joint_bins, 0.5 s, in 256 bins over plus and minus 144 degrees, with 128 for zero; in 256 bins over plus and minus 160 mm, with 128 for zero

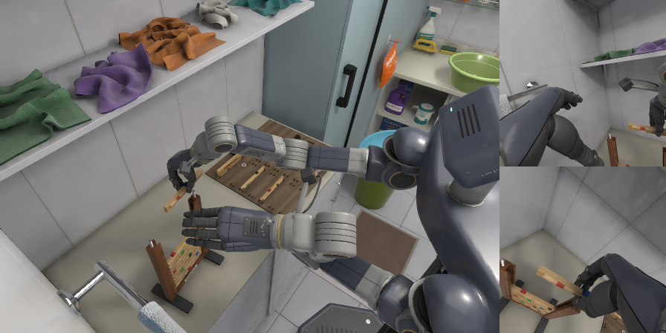R joints 2 88 -42 57 27 -101 50, 662 -67 1185, 2 8 -100, 95 -31 0, 10, tips 14 32 125, 24 57 126, 6 57 125, -10 43 56, -22 42 51. L joints -38 76 24 118 -33 -104 2, 511 124 1321, 62 -33 -71, -78 -34 -52, 96, tips 15 12 123, 21 -106 124, 4 -106 125, -13 -107 122, -28 -104 102. Torso joints 609. Base. Camera 379 486 1852, 13 -70 -70, -98 -18 0

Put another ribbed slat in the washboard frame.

121 129 125 118 127 133 131 0 129 127 128 128 128 128 128 128 128 128 128 128 128 128 128 128 128 128 128 128 128 128 255 128 128 128 128 128 128 128 128 128 128 128 128 128 128 128 128 128 128 128
